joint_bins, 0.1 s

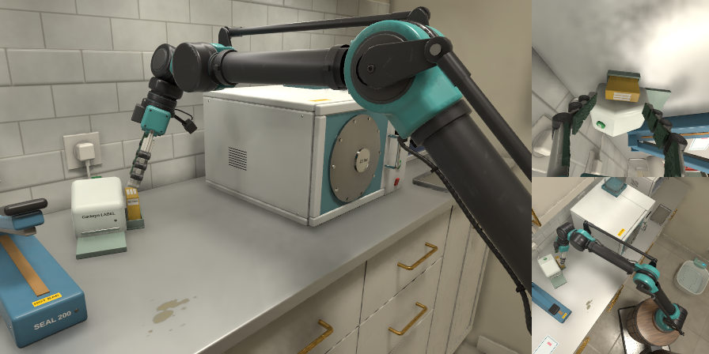R joints -48 44 92 20 80 -60, 712 652 1010, -13 36 -92, -96 -29 2, 85. Camera -101 358 1274, 95 0 -31, 1 -100 2

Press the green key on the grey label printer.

127 130 120 127 125 143 98
